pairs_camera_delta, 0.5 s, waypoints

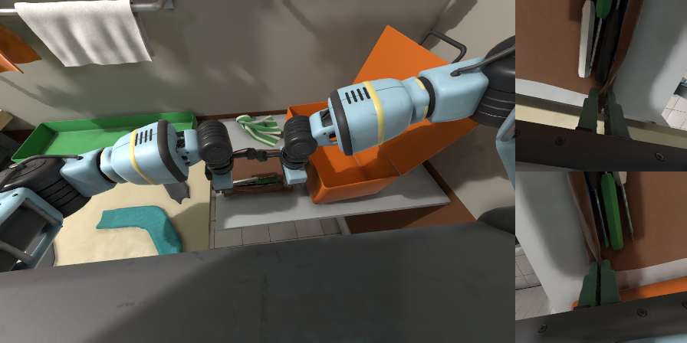R 96 34 555, 1 53 85, -15 -84 52, 3. L -94 50 546, 0 54 84, 13 83 -54, 10. Base. Head -6 57. Camera 1308, 0 -54 -84

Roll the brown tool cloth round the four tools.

R: position x=+0 y=-5 z=+3 rotation rx=+0.1 ry=+0.0 rz=+0.0 grip=-3 | L: position x=+0 y=-6 z=+3 rotation rx=+0.1 ry=+0.0 rz=+0.0 grip=-4 | base forward=+0 left=+0 turn_left=+0.0
